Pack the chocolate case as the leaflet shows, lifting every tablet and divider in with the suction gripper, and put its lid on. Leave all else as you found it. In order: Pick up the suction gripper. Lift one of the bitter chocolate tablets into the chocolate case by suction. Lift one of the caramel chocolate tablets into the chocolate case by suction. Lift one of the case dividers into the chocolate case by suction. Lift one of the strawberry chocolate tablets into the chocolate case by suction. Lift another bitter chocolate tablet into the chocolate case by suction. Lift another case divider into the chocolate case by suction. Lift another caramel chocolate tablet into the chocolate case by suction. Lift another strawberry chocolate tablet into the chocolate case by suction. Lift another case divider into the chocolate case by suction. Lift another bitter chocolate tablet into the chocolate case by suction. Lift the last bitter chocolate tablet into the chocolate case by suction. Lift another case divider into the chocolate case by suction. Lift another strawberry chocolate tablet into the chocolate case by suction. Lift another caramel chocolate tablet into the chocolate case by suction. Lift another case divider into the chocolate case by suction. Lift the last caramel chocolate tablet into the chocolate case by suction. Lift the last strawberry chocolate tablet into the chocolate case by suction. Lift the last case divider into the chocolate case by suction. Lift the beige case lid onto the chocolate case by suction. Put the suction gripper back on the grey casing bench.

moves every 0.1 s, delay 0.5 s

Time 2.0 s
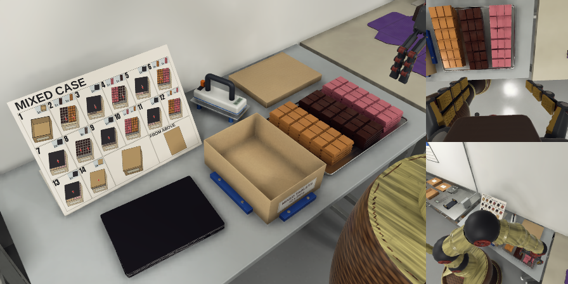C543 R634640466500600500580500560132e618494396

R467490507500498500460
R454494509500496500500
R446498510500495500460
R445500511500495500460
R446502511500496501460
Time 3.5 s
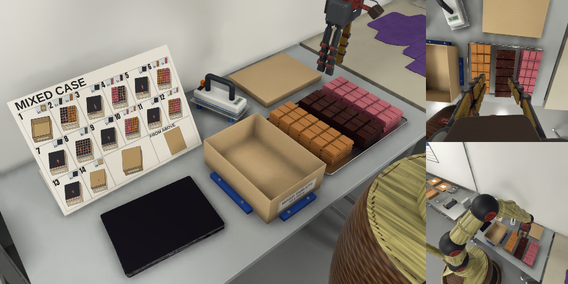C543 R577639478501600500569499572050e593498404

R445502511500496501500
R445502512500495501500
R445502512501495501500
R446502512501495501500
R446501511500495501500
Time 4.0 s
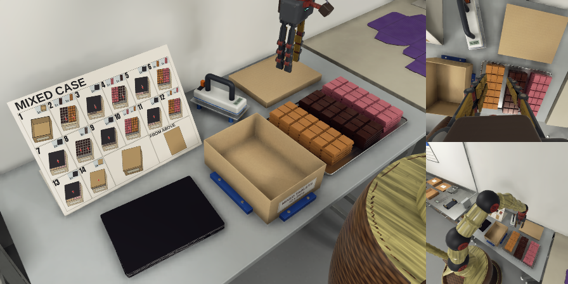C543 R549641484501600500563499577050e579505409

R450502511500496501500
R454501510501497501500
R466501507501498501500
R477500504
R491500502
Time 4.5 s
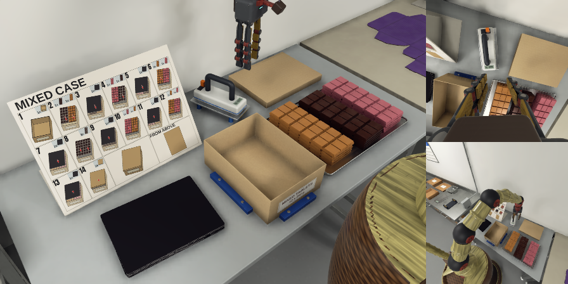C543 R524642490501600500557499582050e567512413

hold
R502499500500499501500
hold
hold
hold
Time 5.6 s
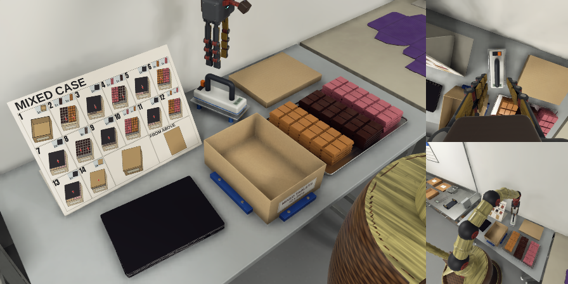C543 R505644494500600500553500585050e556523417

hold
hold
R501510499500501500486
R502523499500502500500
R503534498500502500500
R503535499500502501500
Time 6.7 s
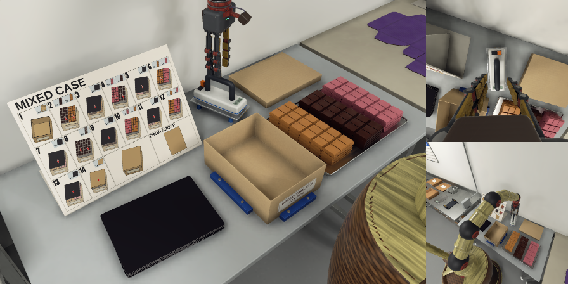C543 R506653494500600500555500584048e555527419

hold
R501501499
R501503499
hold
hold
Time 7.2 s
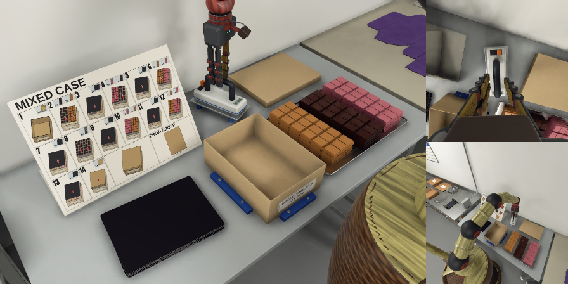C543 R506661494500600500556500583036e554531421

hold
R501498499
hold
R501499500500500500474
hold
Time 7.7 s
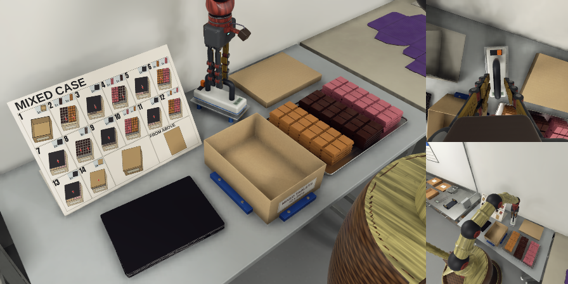C543 R506662494500600500556500583036e554532421

hold
R501498499
hold
hold
hold
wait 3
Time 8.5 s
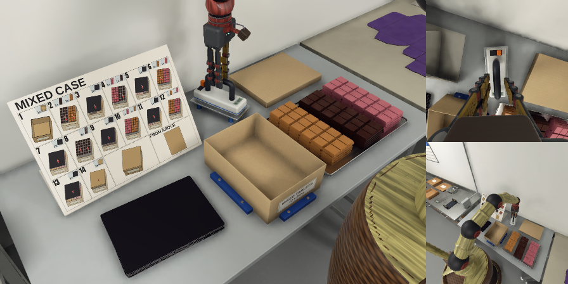C543 R506662494500600500556500583036e554532421

hold
hold
hold
hold
R501493499
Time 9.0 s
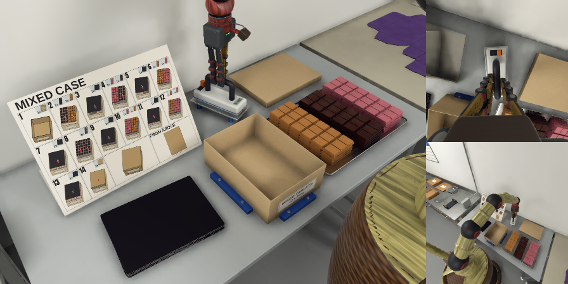C543 R506662494500600500556500583017e554532422

R501484499
R507471498
R517460494500501501500
R532459489500502501500
R545468486500504500500
R553482484500505499500
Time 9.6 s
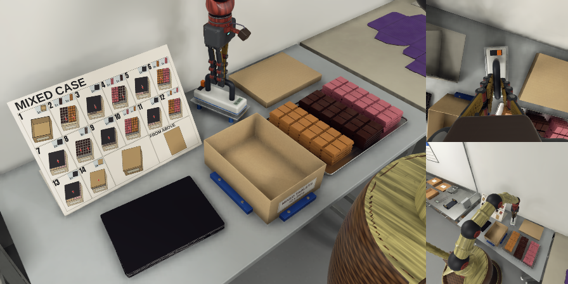C543 R506661494500600500556500583017e554531421

R555492484499506499500
R554495484499506499500
R554496483499505499500
R555495482500505500500
R555495482500506500500
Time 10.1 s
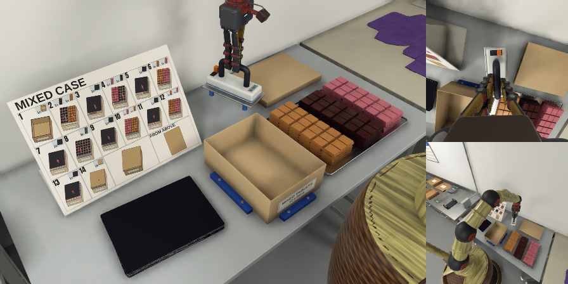C543 R519647490499600501559500581017e562518415

R555495482499506499500
R554496482499505499500
R554496483499505499500
R554496482500505499500
R552496483500505499500
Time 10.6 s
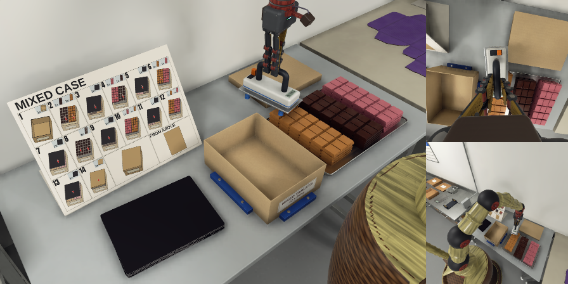C543 R550645481499600501567500574017e580505408

R548496483500505500500
R540495487499504500500
R529497489499502499500
R516497494
R506498496
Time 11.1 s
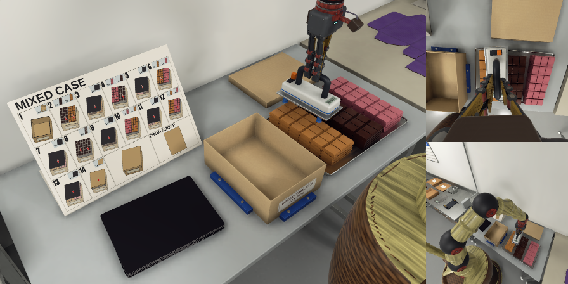C543 R577645472499600501573500568017e593498402

R501498499
hold
hold
hold
hold
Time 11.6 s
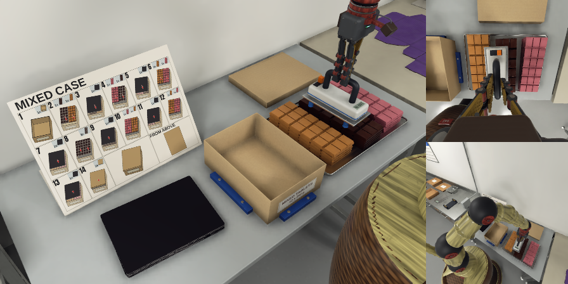C543 R590645469500600500576500565017e599496400

hold
hold
R498497498
hold
R498497498
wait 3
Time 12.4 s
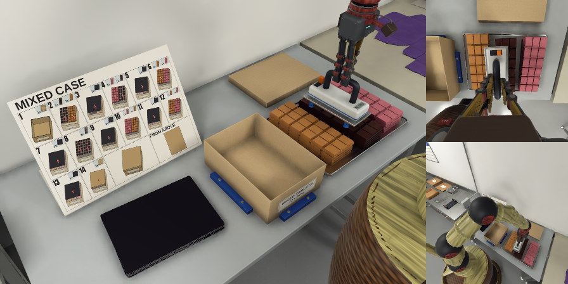C543 R590645469500600500576500565017e599497400

R508498506500501500500
R516500513
R520506516
R517512513
R510513506
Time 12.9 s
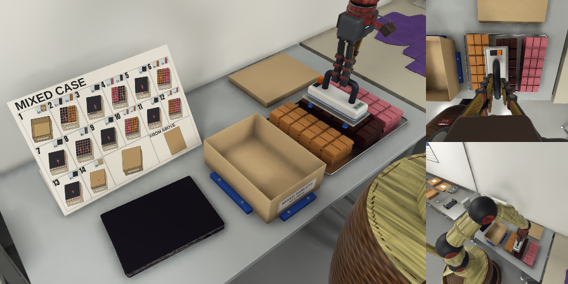C543 R589645469500600500576500565017e599497400

R503509501
R499503497
R499498498501500500500
hold
R500498499
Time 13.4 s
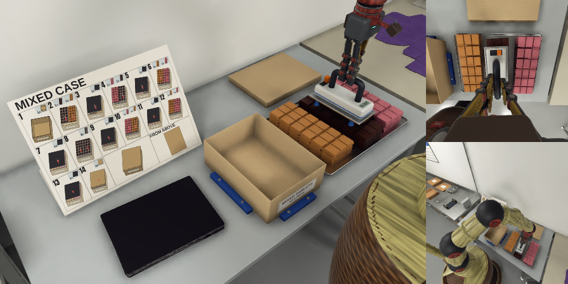C543 R597649475500600499576501565017e602500405

hold
R500500498501500500515
hold
hold
hold
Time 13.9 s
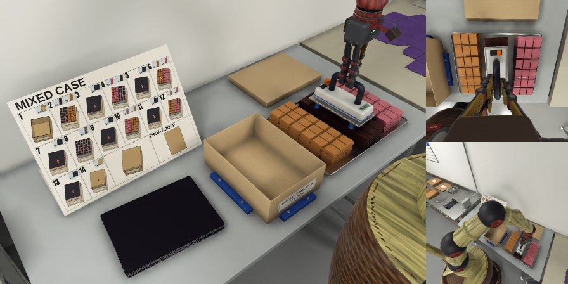C543 R597651475500600499576500565017e602502407

hold
hold
hold
hold
R494498505501500501500
R483498516504500503500
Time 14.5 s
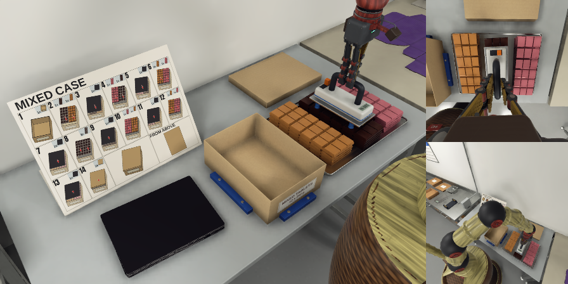C543 R597651475500600500576500564019e602502407

R475500526506500505500
R471504528507500506500
R474508523506500505500
R479508513505500504500
R486508504
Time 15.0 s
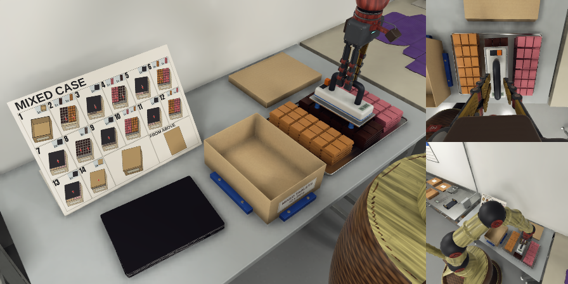C543 R596652476500600501576500564032e602502408

R493508500
R497507497
R497504496
R495501494
R494501493
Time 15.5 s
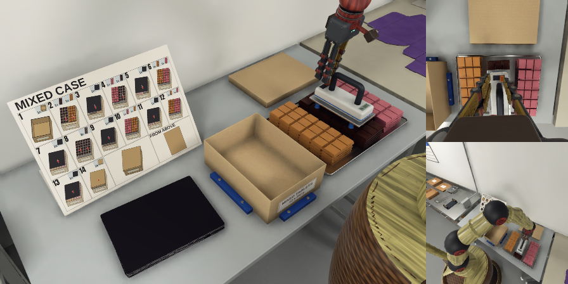C543 R583655488492599510577500564032e597507412

R494501493
R494501494
R496499495
R498494497
R504490501
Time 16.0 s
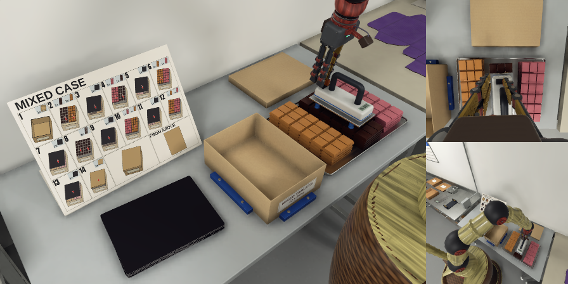C543 R581657487491599511577500564032e597508413

R513489505
R521490502499500499500
R525491491497500498500
R526490480495500496500
R525491473494500494500
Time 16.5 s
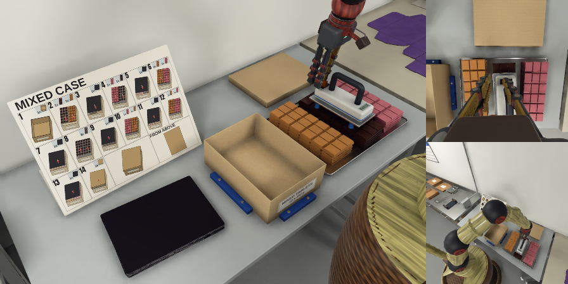C543 R579657485491599511577500564032e596507412

R521491474494500494500
R516494478495500496500
R510495487497500497500
hold
R501498498
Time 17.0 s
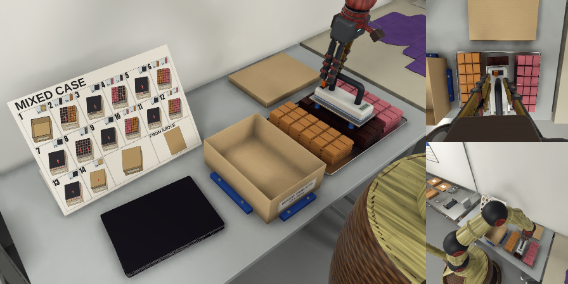C543 R589653484493600507577501564032e600504410

hold
hold
R500498498500500500477
hold
hold
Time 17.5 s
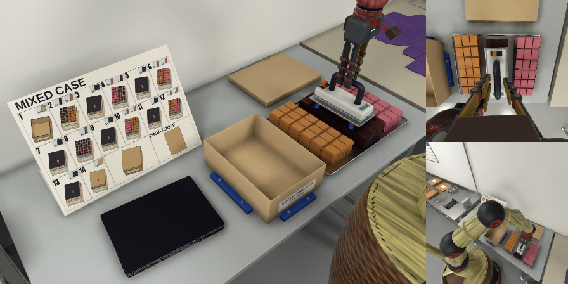C543 R596650475500600500576500564032e602501407

hold
hold
hold
hold
hold
R499496498
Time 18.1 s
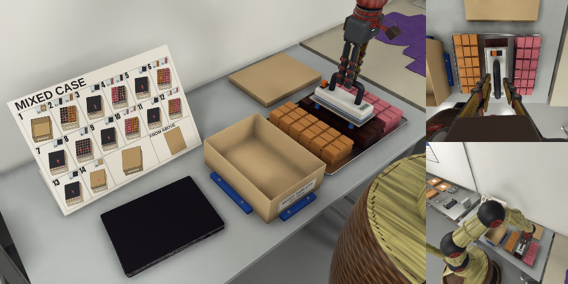C543 R597650475500600500576500564028e602502407

R498488497
R495478495
R484469487
R470466476
R459472466500501500500
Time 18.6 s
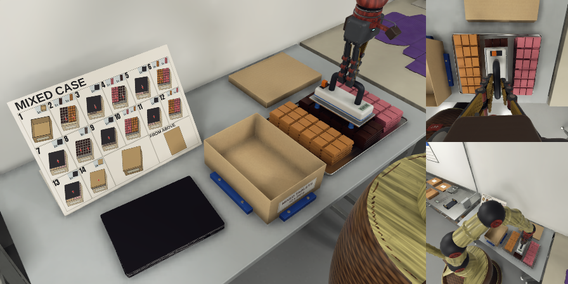C543 R597650475500600500576500564017e602502407

R455479464
R454486463
R454487464500501500500
R455487463
R455487462500501501500
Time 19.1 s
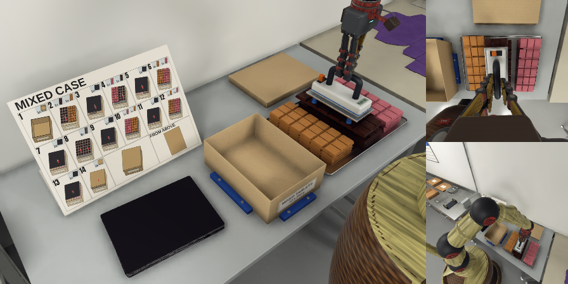C543 R588640469500600500577500564017e597493395

R455486462
R455486462500501502500
R455485462501501502500
R456485462502501502500
R456485461
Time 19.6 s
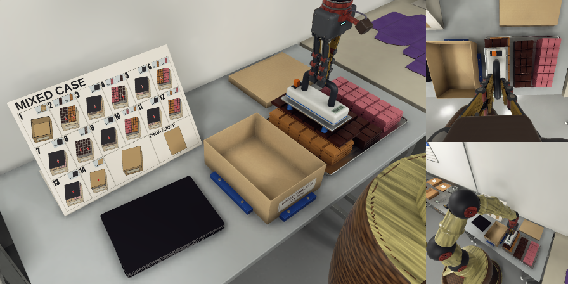C543 R565634451501600501578499563017e590488381

R456487461501501502500
R458491464
R463497468501500503500
R475503477501500503500
R487507486
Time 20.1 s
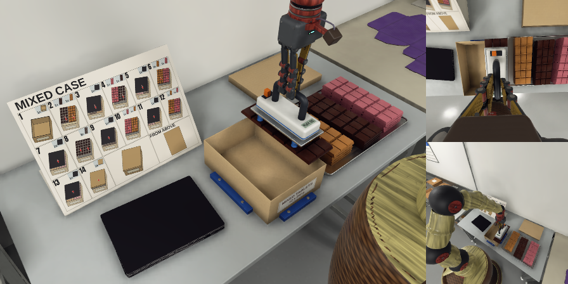C543 R545629433499600503579499561017e586484371

R496505494
R500501498
hold
R502497500501500500500
hold
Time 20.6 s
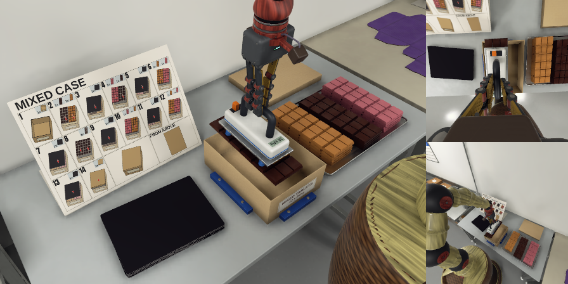C543 R525628415496600506580500560017e582484363

hold
R501496500500500501500
hold
hold
R502497499
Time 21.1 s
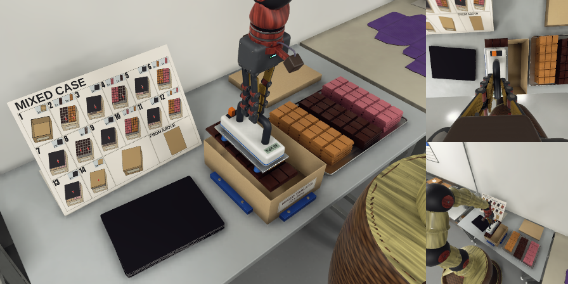C543 R524630415496600505580500560017e581484363

hold
R502500499
R502506500
R502510500e489504510
R502509499
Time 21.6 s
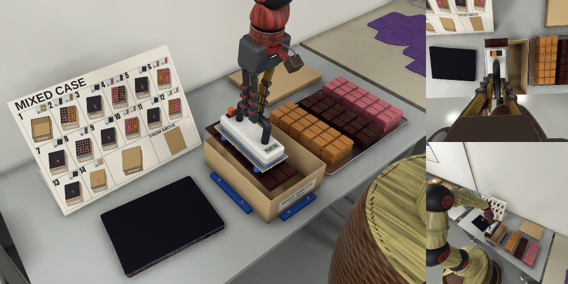C543 R524630415495600506580500560017e581484363

R501504496500500500500
R502502493
R501504494499500499500
R500509499498500499500
R499519503497500498500
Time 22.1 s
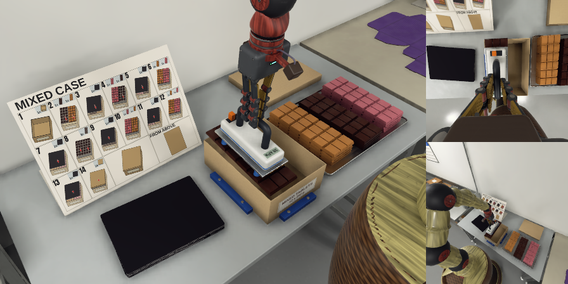C543 R524635415495600506580500560017e578485366

R498530506497500498500
R498536505497500498500
R499535504
R501527501499500500500
R503517500
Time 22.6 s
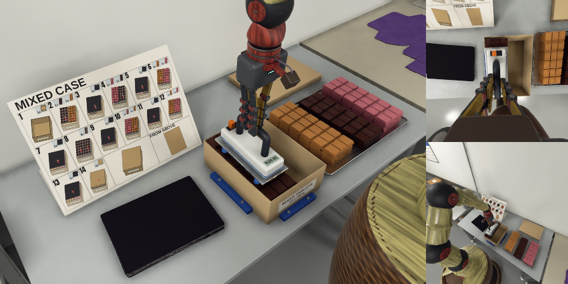C543 R524639413497600504580500560017e575487367

R503507499
hold
hold
hold
R501500500500500500515
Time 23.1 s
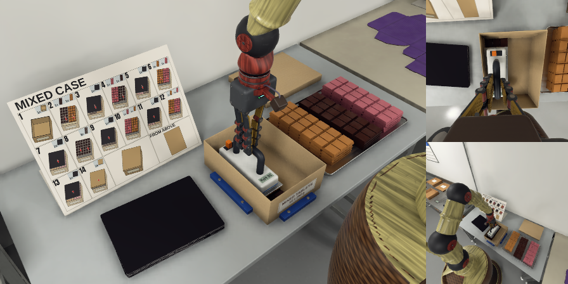C543 R522658415500600500580500560017e563498380

hold
hold
hold
hold
hold
R497501506
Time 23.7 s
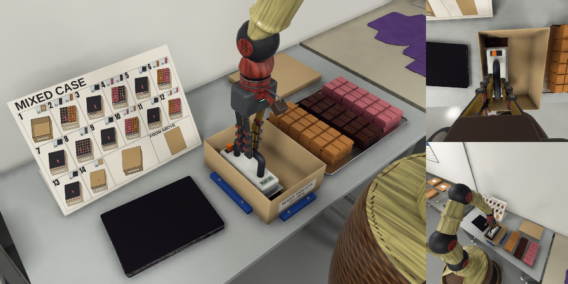C543 R523658415500600500580500560017e562499380

R487506518
R478512529
R474516534
R478516531
R486512525
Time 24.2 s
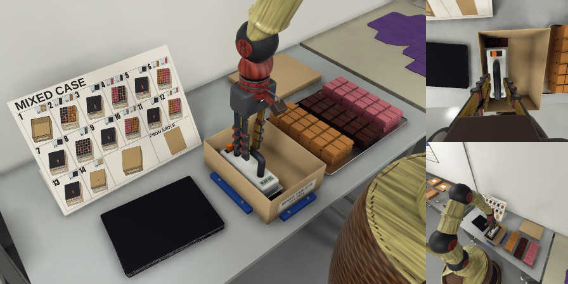C543 R522659415500600500580500560032e562499380

R496506516
R503502509
R507499505
R508499504501500500500
hold
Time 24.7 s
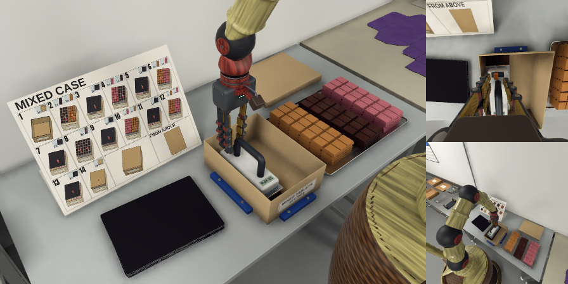C543 R512665428500600499580500560032e554508390

R500497498
R498495491
R501492484
R510487476
R520482467
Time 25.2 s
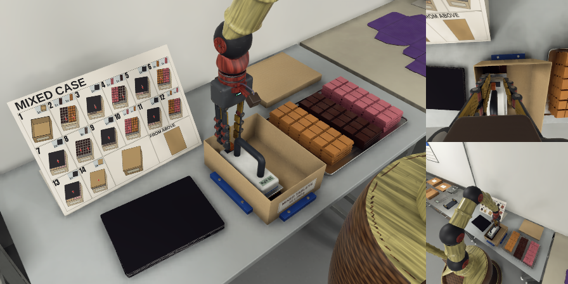C543 R512667434500600500580500560032e554511393

R526480464
R526482467
R519487476
R509493489
hold
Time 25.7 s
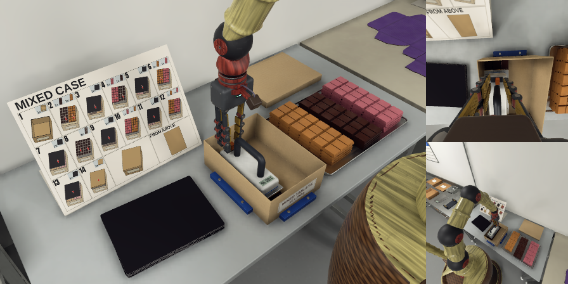C543 R513665428500600500580500560032e555507389

hold
hold
hold
hold
R503498499
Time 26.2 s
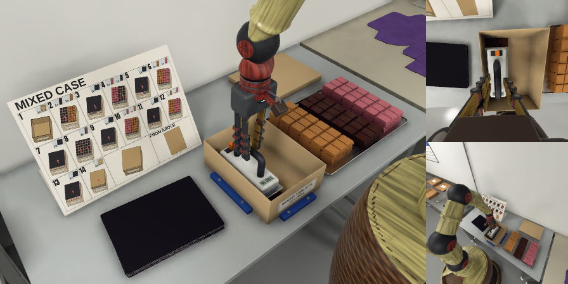C543 R523658414500600501580500560032e562499380

R504498500
hold
hold
hold
R501499500500500500477
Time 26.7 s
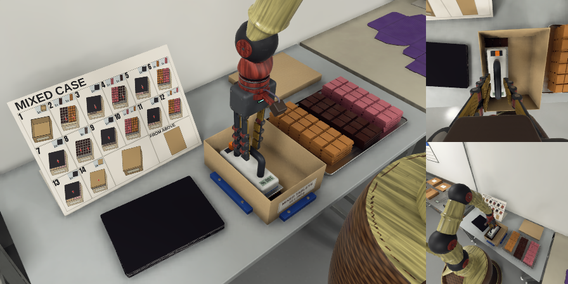C543 R522658415500600500580500560032e562498380

hold
hold
hold
hold
hold
hold
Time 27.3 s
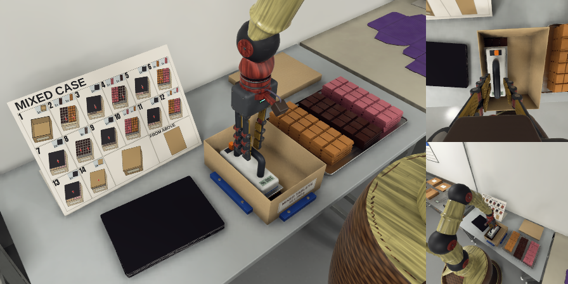C543 R523658415500600500580500560032e562499380

hold
hold
hold
R502496500
R502488500
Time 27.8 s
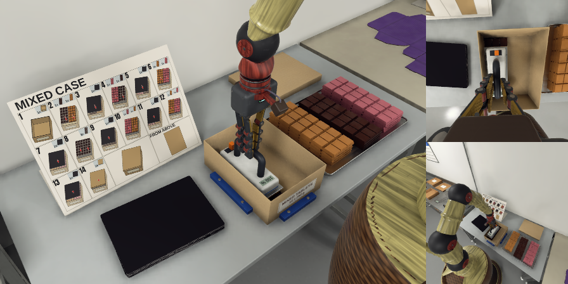C543 R523658415500600500580500560018e562498380

R502476501
R505459505
R513449509
R524452520500499501500
R534463530
R541476538500499500500
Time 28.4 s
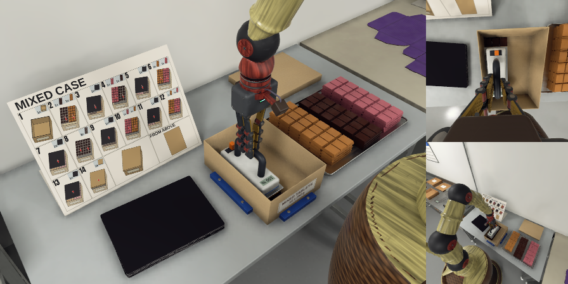C543 R523657415501600500580500560017e563498379

R543483541
R544486541501499499500
R545488540501499499500
R546491540501498499500
R545498539
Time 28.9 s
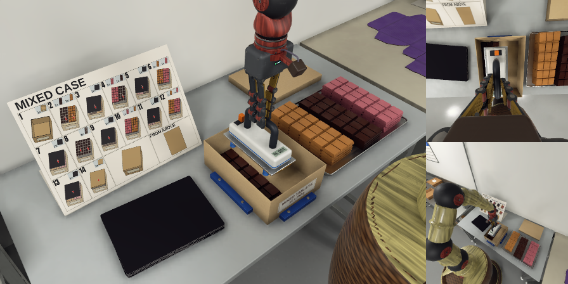C543 R533636424499600499579501561017e579487374

R538512533
R529525525
R516528514
R506522505
R501511499
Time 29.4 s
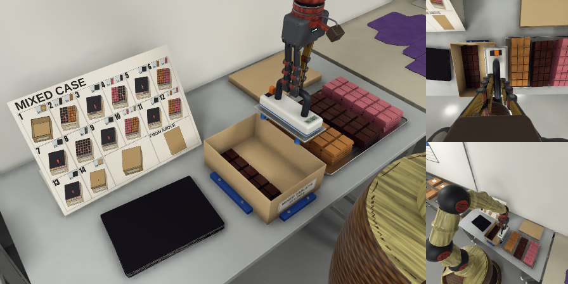C543 R555632444499600500578501563017e588487381

R500503497
hold
hold
hold
hold
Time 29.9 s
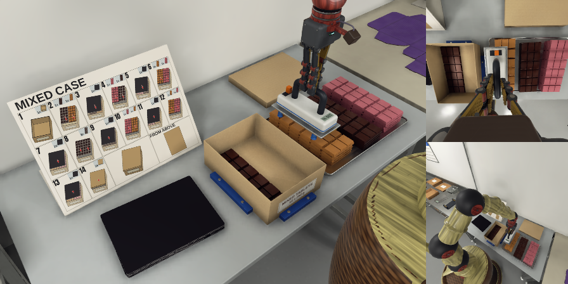C543 R565643454500600500578500563017e588493391

hold
R500497499
R499498499
hold
hold
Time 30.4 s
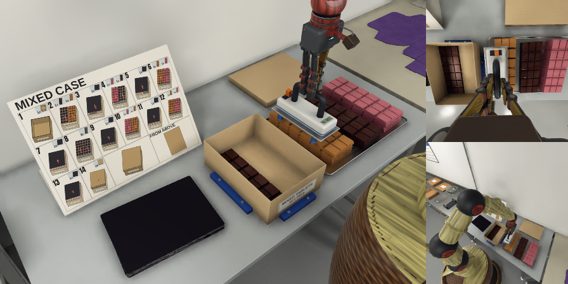C543 R564644454500600500578500563017e588493391

hold
hold
R509498506
R517500513
R521506516
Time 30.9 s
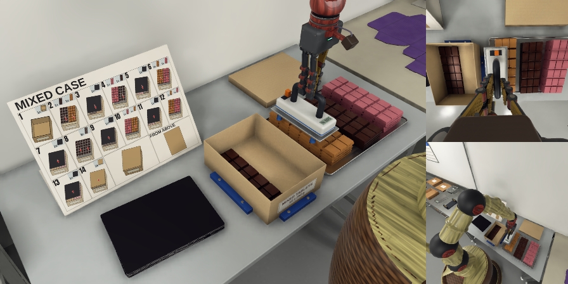C543 R564644454500600500578500563017e587493391

R518511514
R511513507500499500500
R504509502
R501504498
hold
hold
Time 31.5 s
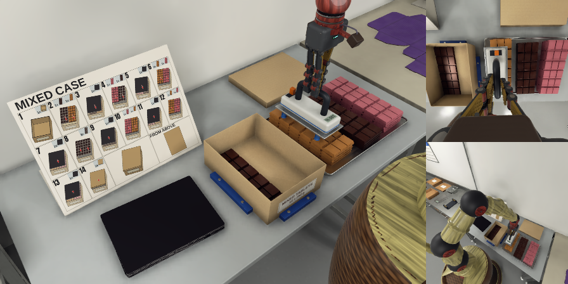C543 R569645458500600500578500563017e589495395

hold
R500500499500500500515
hold
hold
hold
